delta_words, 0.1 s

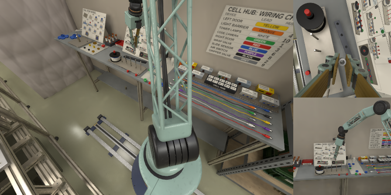R -103 436 935, -12 97 21, 83 -2 56, 16. Base. Camera 612, 0 77 63, 100 0 0

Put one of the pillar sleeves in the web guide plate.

R left 57 up 3 ccw 9 tipleft 1 close 9 B500500500
